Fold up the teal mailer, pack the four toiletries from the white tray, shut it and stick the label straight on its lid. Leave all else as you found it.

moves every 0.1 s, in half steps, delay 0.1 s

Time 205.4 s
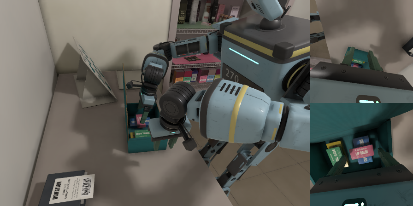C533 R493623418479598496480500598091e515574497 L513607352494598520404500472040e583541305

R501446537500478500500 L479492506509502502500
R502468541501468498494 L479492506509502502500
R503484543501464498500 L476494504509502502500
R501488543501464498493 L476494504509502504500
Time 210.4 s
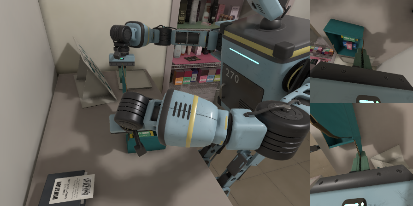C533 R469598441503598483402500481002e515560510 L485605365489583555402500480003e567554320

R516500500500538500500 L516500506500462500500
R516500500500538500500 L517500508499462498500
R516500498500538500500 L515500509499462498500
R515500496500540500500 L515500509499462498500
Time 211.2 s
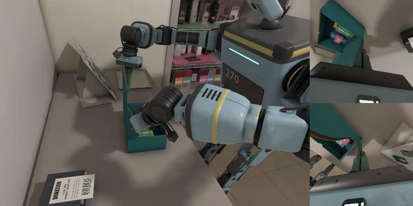C533 R476598440493598484408500539002e516561516 L492605368460583539430500429002e579542308

R512500491501538502500 L508500516499462498500
R511500489501538502500e498494494 L508500516499462498500e491458519
R511500489500538500500 L508500516499462498500e486462524
R511500489500538500500 L507500517499462498500
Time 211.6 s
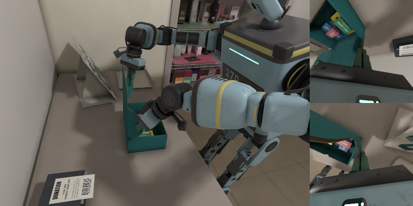C533 R478598439489598486421500562002e516561516 L494605371451582528451500413002e579536310

R511500487501538502500 L505502517499462498500
R510500485501538502500 L503500518499462498500
R509500485501538502500 L503500518499462498500
R507500486501536502500 L501500520501462498500
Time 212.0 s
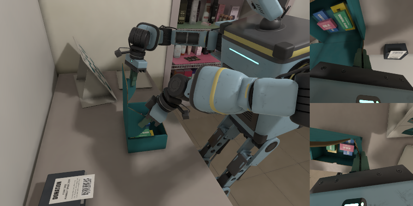C533 R481599436486598490443501582002e515561513 L495605374445582512478500402002e575531315

R506500484501536502500 L499502519501462498500e471490539
R506500482501538502500 L499502519501462498500
R504500482501536502500 L497502519501462498500
R504502484501534504500 L499502519500466500500
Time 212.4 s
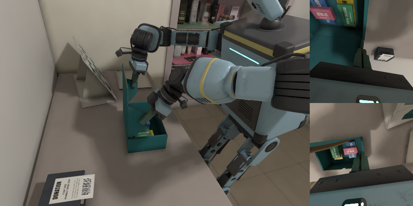C533 R483598433484599494470501595002e514561509 L495605378443582496508500400002e569530323

R513506493498520515500e501498502 L507508513499480511500
R523512500496506526500 L517516508495494522500
R528516505496500532500 L522520506495500526500
R528518503496498532500 L520522505493500527500
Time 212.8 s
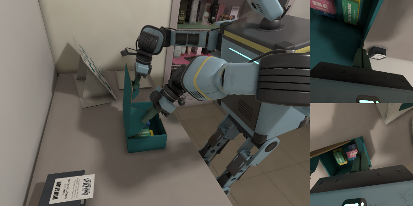C533 R485600432474596495486501599002e515561509 L497606381437576484525500403002e565531328

R523520502496498532500 L518522506495500526500e487526507
R521522503496498532500 L516524504495500526500e485530512
R519524503498498532500 L516526504493500527500e483538513
R519524503498498532500 L514526505495500526500e482540517
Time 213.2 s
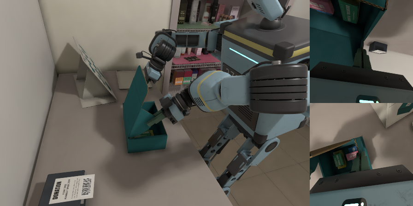C533 R491604433451587490486503599002e516565515 L501610381421558481525502403002e563537329

R517524502497498530500 L512526507494502524500e475516540
R515524502499500527500 L513526509494502522500e462466593
R508516500501500518500 L508518506497502513500e471452595
R502508499 L501510504499502502500e489474546
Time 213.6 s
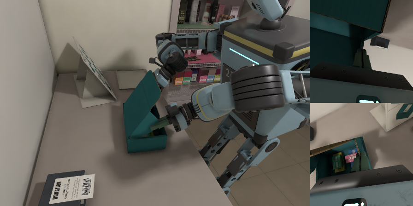C533 R495609434432573487485504599002e518571517 L504615382410537479524503403002e557539340

Le499492513
R499502496502500501500
hold
R498502499502498501514 L499504504
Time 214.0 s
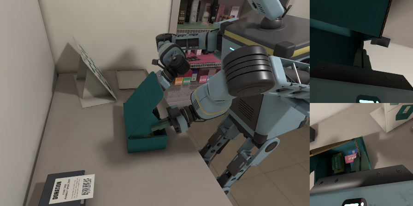C533 R496609434430571487485504599002e518571517 L505615382409535479524503403002e555535346

hold
hold
R498500499502500499500
hold
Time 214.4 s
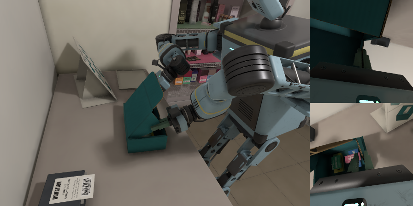C533 R495610434430570487485503599016e518571517 L504615382409535479524503403002e555535346

R524510504
R559526511
R558524524506494498500e506510513
R529504538515484494500
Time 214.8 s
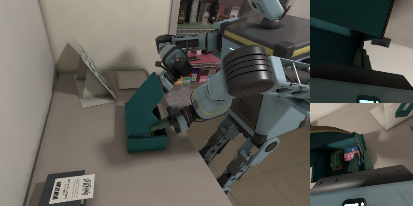C533 R501612435430571487485503599016e519574517 L505615382408535480523504403002e555535346

R504492547519478493500
R492488548519476493500
R486486547519476493500
R481484544519478493500
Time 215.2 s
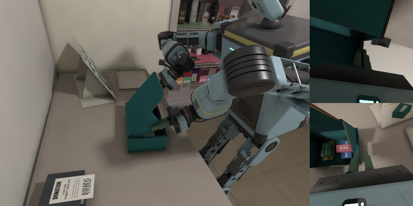C533 R504612444435575486469492595016e522569527 L505615382409535480523504403002e555535346

R481484544521478492500
R480484542521476492508
R478476525519474493500
R471464501517472493515
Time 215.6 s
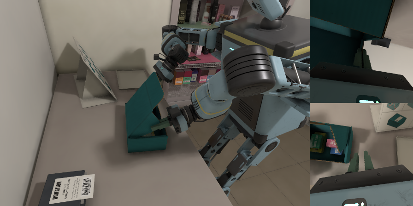C533 R500608455442581487450478584024e528560540 L505615382409535480523504403002e555535346

R470458487517470493500e492462494
R471456483515470494508
R471454485515470494500
R471456485517470493509
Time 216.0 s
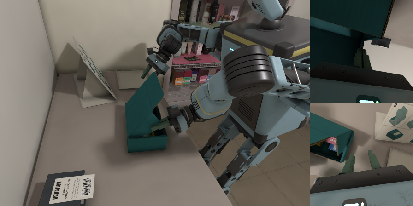C533 R494598452449585484431471567041e526553538 L505615382409535480523503403002e555535346

R471456485517470493500
R471456485515470494508
R471456483515470496500
R471456485517470495509
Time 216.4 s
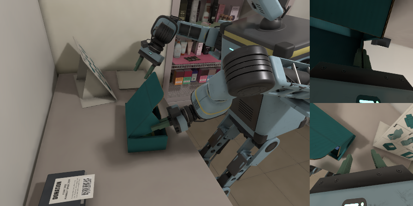C533 R488588449457589484417468545058e523547533 L505615382409535480523503403002e555535346

R474458480517470493500
R478460471515470494508
R486466462515470494500 L499504498497502497500e500492506
R495474456517470495504e481472445 L499504496495506497500e500482516
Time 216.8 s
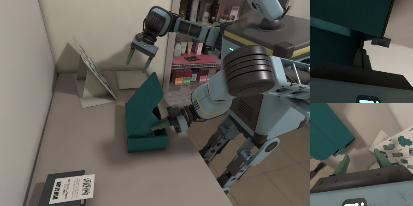C533 R483580444464592486408468523075e521543526 L505615382409535480523503403002e555535346

R501484450517470495500e482474441 L499504496493506496500e500476523
R507490447515470494500 L499502496492506494500e502474522
R510496446515470494500 L499504498495504495500
R511496447515470496500
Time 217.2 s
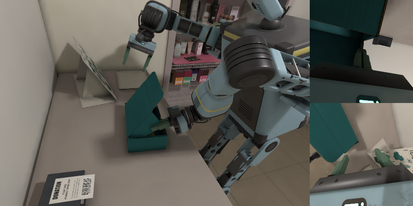C533 R483576434471595490405470497079e517538513 L505615382408535483518499402002e555530350

R514498434514478496500
R518494419506490498500
R529500438501496498500
R538514480
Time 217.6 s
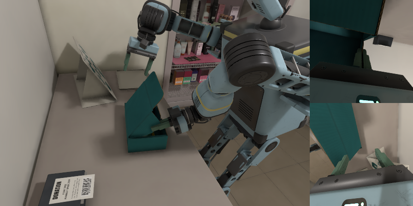C533 R488575417475597494406474479079e514536495 L505615382408535483517498401002e555530350

R536524505500500494500
R531530508501500489500
R526538505503500487500e497514505 L498504499
R522546505505500486500e497518503
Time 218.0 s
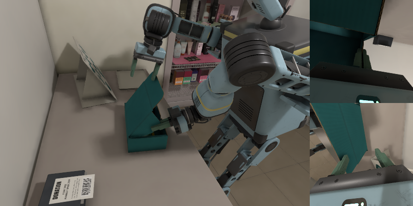C533 R495579417479598495405479478079e514538496 L505615382408535483517498402002e555530350

R514554505505500486500e496526499 L498502499499500496500
R505560503503500487500e495530497 L498502499
R496560501503502487500
R491554498503502489500
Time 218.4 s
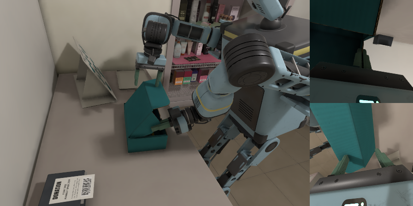C533 R498589418490600498403490477079e513543496 L505616381408535483517497401002e555530350

R484550496502500491500
R478544495502500493492
R480534495501500496500
R485524498500500500468
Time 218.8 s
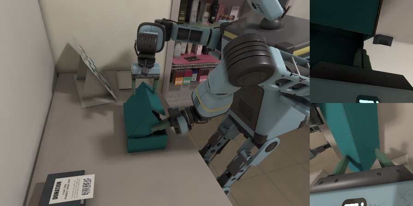C533 R496598417500600500403500478076e512548493 L505616381408535483517497402002e555530350

R487522499
R485520498
R487516497
hold
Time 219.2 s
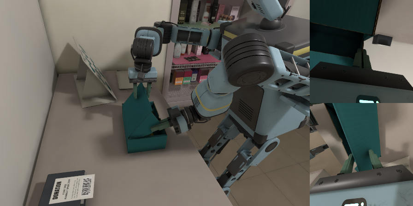C533 R494602417501600500403501477045e512551492 L504615381408535482518497402002e555530351

hold
hold
L501502502501502498514
hold
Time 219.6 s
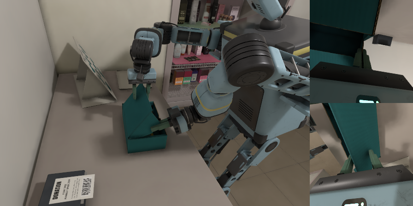C533 R493603416500600500403500477045e512551492 L505615381408535482518497402002e555530351

hold
hold
L511502503502502499500e500496506
L549504520e495508512
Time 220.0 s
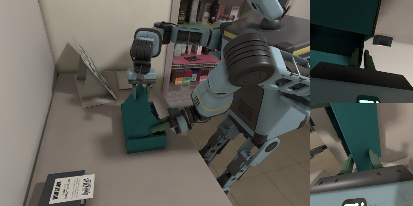C533 R493603416500600500403500477045e512551492 L505616382408536483517498402016e555530350

L574504520501502496500e497518490
L566502474504500482500e519488447
R501508502499500504500 L543498429507500471500e548454407
R509518502496500518500 L527490414507500465500e575448377
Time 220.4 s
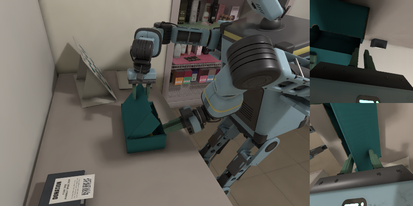C533 R493603417500600499403499477045e512551492 L518616379412545484517498401016e556530347

R516528504493500529497 L516484427510500468500e590470364
R518528504493500529509 L496482455517498487500e573502394
R516524504495500522500 L482488478521498501500e555536417
R512524505495500520500 L476492486522498505503e563590401
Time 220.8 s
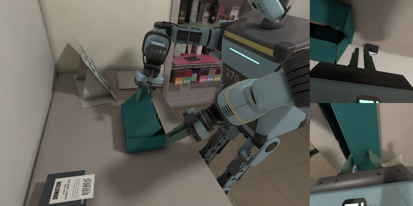C533 R496608417480598495405479478045e512552497 L520613366420560490517506402016e573524321

R507522504495500520500 L476490486520496507500e575632393
R507522502496500518500 L480492480518496506500e577642417
R506518500498498515500 L482490478516496506500e571618446
R507520502498498515500 L480490478516496506500e558586468
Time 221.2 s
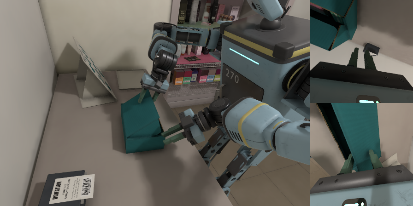C533 R498611418465593492409464480045e513553500 L515611363418558496519521404019e588548301

R507526502495500522500 L474490478523496508500e550566478
R509532504493500529500 L466486472530494511503e549552483
R509524502499498511500 L463488468534494512500e544542486
R504508501504498482518 L461484469536494511500e537534492
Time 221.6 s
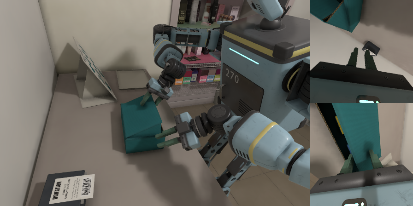C533 R500616418450586488416448481046e513556500 L509608358415552503521540411022e600564295

R509504504506498469500 L461490469536494511500e532538496
R518506506506498469540 L459488470534494512503e525538500
R526518505505500480529 L459494470534494512500e519542503
R531530506 L461496469536492511500e516544506
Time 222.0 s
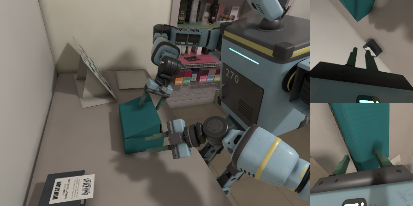C533 R504618419468594492408467478090e513556500 L499605350410542513520567429025e608574294

R524538506 L461500469536492511500e513548511
R514536505 L458504468534494512503e508552516
R507532502 L461510469534494512500e506556521
R504532501 L463516470534494512500e502560524
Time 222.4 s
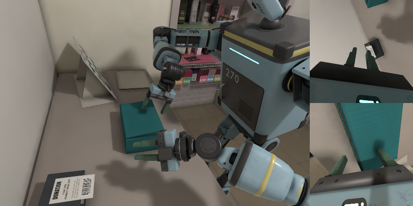C533 R507624420468594492408467478090e513559500 L491606344407531518518583448028e610582296

R502520501 L463520470534494512500e499562529
L464526472534492510500e498566538
R500502500 L466526472536492509500e495564543
L468530473534494512500e493560543
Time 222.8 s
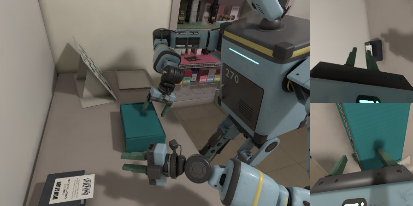C533 R508627420468594492408467478090e513562500 L483610337404519520513595473028e610596303

L469534475534494512500e489552544
L469536475534492510500
L458544468523494508500
L449560462511498503500
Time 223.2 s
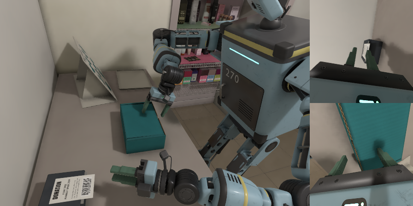C533 R507628420468594492408467478090e513561500 L475618332402506518506600499028e607606312

L458540466e446466500
L483514484e477482498
Le498496499
L502502499
